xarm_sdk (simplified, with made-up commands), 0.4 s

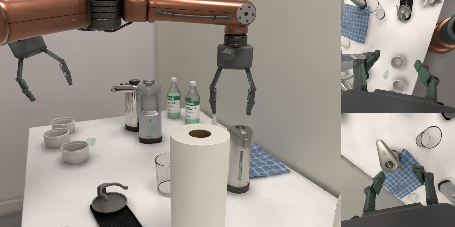R 570 -681 251, 0 0 -100, -9 100 0, 87. L 534 -120 289, 0 -40 -92, -53 78 -34, 110. Camera -337 -697 531, 93 20 -32, 21 -98 -1
right.set_servo_cartesian([570.2, -680.5, 251.3, 179.8, -0.2, -175.1])
right.set_gripper_position(537)
left.set_servo_cartesian([533.8, -120.3, 289.2, -160.0, -12.1, -150.3])
left.set_gripper_position(677)

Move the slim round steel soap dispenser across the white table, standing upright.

right.set_servo_cartesian([554.2, -709.0, 246.1, 179.8, -0.2, -170.3])
right.set_gripper_position(676)
left.set_servo_cartesian([533.9, -120.3, 289.1, -160.0, -12.1, -150.3])
